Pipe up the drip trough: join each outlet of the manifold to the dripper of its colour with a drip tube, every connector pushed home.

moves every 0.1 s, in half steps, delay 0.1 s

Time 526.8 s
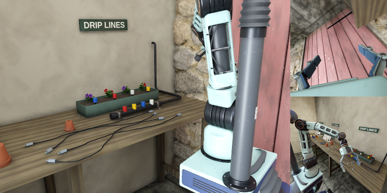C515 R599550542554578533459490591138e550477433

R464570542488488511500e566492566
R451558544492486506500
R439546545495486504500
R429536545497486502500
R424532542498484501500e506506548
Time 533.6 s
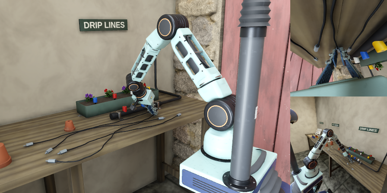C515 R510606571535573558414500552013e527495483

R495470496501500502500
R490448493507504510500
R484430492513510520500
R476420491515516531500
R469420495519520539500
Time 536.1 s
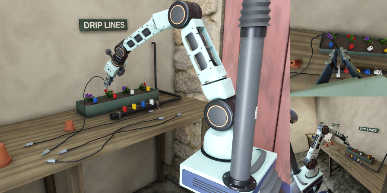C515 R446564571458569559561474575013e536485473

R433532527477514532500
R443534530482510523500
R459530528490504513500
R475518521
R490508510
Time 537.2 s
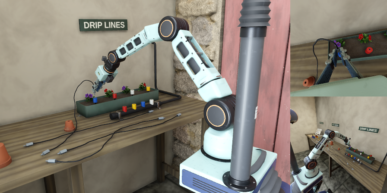C515 R430573579448568551570500571013e528497488

R500518497
R500514500
R500514500
R500516500
R500520500
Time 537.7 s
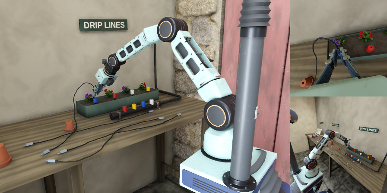C515 R430578578448568551570500571013e527498489

R502524499
R503532498
R503538498496500495500
R505548496492500493500
R505558496491500492500
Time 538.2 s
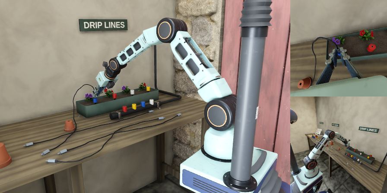C515 R430581578447567552570500571013e526499489

R505556494
R505560494
R502550496491500492500
R497506502500500500500
R493494510
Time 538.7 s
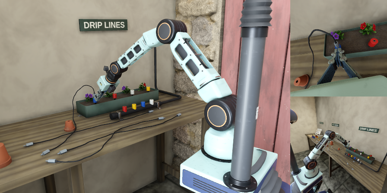C515 R432586577447568551570501571000e526500490

hold
hold
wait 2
R498500504
R498500501
R500500500501500502500
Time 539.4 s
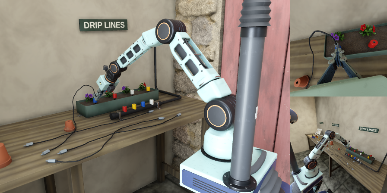C515 R431585577448568551570500571000e526499489

R498490501516500515500
R498476501535500534500
R500482500533500531500
R503512500
R504524502
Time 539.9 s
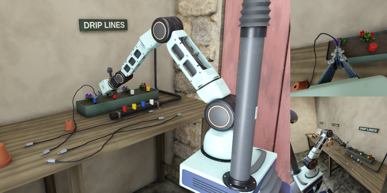C515 R431582577437547562570500571000e521497481

hold
R499502498499500498500
hold
hold
R500480500508500511500
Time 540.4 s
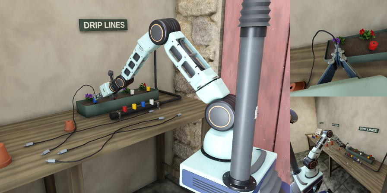C515 R431585577437547562570500571000e519499481

R500466500514500519500
R503488498510500513500
R504522499
R503538498499500498500
R502536496498500497500
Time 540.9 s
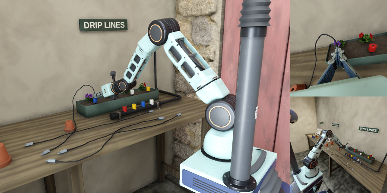C515 R432584577433537565570501571000e518499481

R502528499498500497500
R500520500498500497500
R497514502
R495506504
R494502505
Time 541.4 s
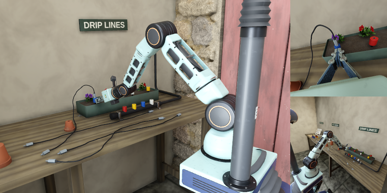C515 R432590577434539564570501571000e516502482

R492498506
R492482506501500502500
R492462506504500505500
R492446506505500506500
R497454502505500504500
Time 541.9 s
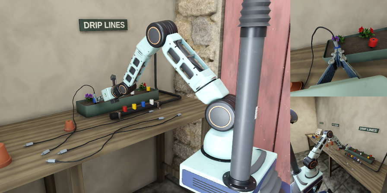C515 R432586577434538565570501571000e517500481

R501472502
hold
R500500500
hold
hold
R500496500
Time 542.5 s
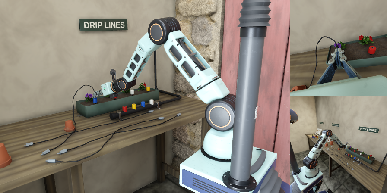C515 R432580577433535566570501571000e519498480

R500492500
hold
R500498500
hold
hold
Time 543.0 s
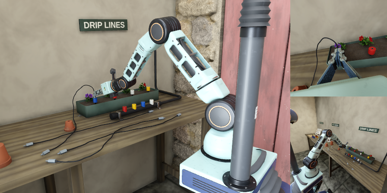C515 R432579577433535566570501571000e519498480

R502500499500500500532
R503500498
R502500499495500496500
R498502501491500492500
R497502502488500487500
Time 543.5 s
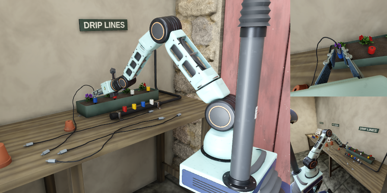C515 R432579577434538565570501571031e520497480

R495502504482500483500
R496502505481500481500
R496504505480500480500
R495504504480498480500
R498502504484498482500
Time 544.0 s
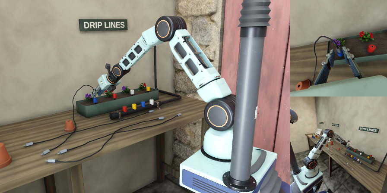C515 R430580578442559557570500571032e525496484

R500502503488500487500
R497502500492500493500
R498502501496500498500
hold
hold
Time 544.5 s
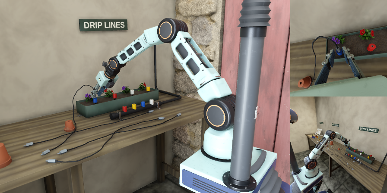C515 R430580579448568551570500571032e528499490

hold
R500498500500500500468
hold
hold
hold
hold
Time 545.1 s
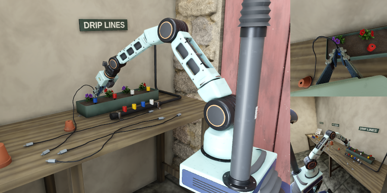C515 R430580578448568551570500571011e528499490

hold
hold
hold
hold
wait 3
R497506502499500498526
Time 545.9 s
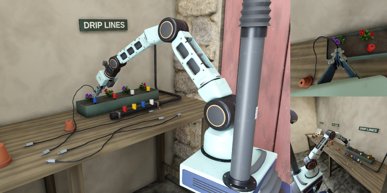C515 R430579578447568551570501571000e528498490

hold
hold
R498508504500500500500
hold
hold
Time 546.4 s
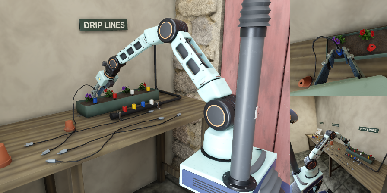C515 R430580579448568551570500571032e528499490

hold
hold
R497504502
R492506506500500500468
hold
hold
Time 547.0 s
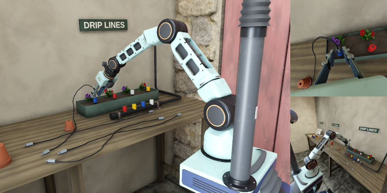C515 R429581579448568551570500571031e527500491

hold
hold
hold
hold
hold
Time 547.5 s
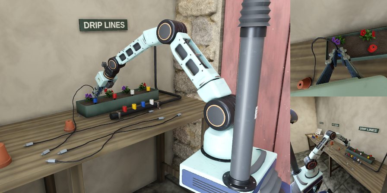C515 R429581579448568551570500571013e527500491

R500496500
R500494500
hold
hold
hold
R500494500501500502519
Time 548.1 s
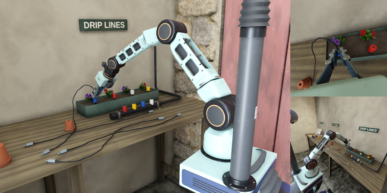C515 R429581579448569551570500571013e527500491

hold
hold
hold
hold
hold
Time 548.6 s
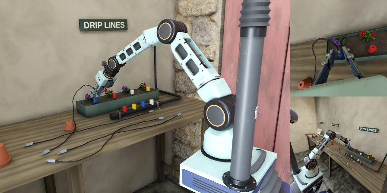C515 R429580579447568551570501571032e527500491

R505496496
R510486490
R517470472498500501500
R520454450494500505500
R518444430485502514500
R505448416472506523500
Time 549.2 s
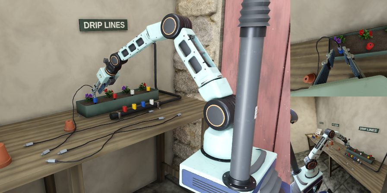C515 R432574573446568550570503571032e532494486

R491458410462506526500
R482470411457506527500
R478480417453506525500
R477486422451506521500
R477490425449506518500
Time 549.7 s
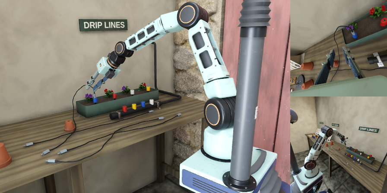C515 R431564550433568531569541559032e546487483

R477494425448506517500
R479496431448506511500
R478500434448504507500e505518531
R477504435447504502500e497520532
R478508434447506499500e487520527
